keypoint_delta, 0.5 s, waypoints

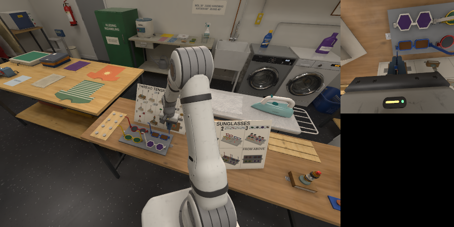R -7 665 556, 0 100 -1, -95 0 33, 3. Base. Head -13 44. Camera 1637, 0 69 72, 100 0 0

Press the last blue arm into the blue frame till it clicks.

R499519497495501499503501496 B500500500
